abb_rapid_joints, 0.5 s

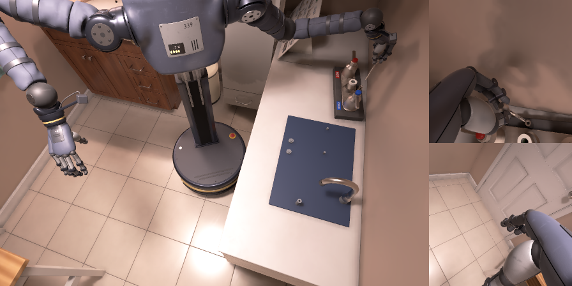R joints 22 122 -52 138 51 -23 61, 351 -409 323, 0 0 -100, 100 0 0, 96, tips 15 -12 123, 21 106 124, 4 106 125, -13 107 122, -28 104 102. L joints -27 35 72 92 21 -78 42, 147 785 227, 14 1 -99, 10 -99 0, 7, tips 15 -36 124, 24 -59 125, 6 -57 125, -11 -42 56, -22 -42 51. Torso joints 835. Base. Camera 800 0 1011, -49 3 -87, 21 97 -8
T_ROB_R: MoveAbsJ [22.5,122.3,-52.2,137.7,51.3,-22.8,61.2], vmax, fine, tool0;
T_ROB_R: g_MoveTo 96.0;
T_ROB_R: Set_thumb [14.9,-12.1,123.1];
T_ROB_R: Set_index [21.1,105.7,124.2];
T_ROB_R: Set_middle [3.9,106.3,125.3];
T_ROB_R: Set_ring [-12.5,106.7,121.6];
T_ROB_R: Set_little [-28.2,104.4,102.2];
T_ROB_L: MoveAbsJ [-27.4,34.8,71.8,91.7,21.4,-78.2,42.1], vmax, fine, tool0;
T_ROB_L: g_MoveTo 6.9;
T_ROB_L: Set_thumb [15.3,-35.9,124.2];
T_ROB_L: Set_index [23.8,-58.5,125.2];
T_ROB_L: Set_middle [5.9,-57.0,125.4];
T_ROB_L: Set_ring [-10.6,-42.5,56.0];
T_ROB_L: Set_little [-22.1,-41.6,51.0];
Set_torso [834.6];
Set_base [0.0,0.0,0.0];

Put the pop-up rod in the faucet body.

T_ROB_R: MoveAbsJ [22.5,122.4,-52.3,137.7,51.3,-22.8,61.2], vmax, fine, tool0;
T_ROB_R: Set_thumb [14.9,-12.0,123.1];
T_ROB_L: MoveAbsJ [-25.9,32.2,67.5,88.6,16.8,-71.8,43.1], vmax, fine, tool0;
T_ROB_L: g_MoveTo 0.0;
T_ROB_L: Set_thumb [15.4,-44.7,121.4];
T_ROB_L: Set_index [22.9,-54.5,123.8];
T_ROB_L: Set_middle [5.7,-52.5,123.5];
T_ROB_L: Set_ring [-10.6,-42.4,56.2];
T_ROB_L: Set_little [-21.7,-41.5,51.0];
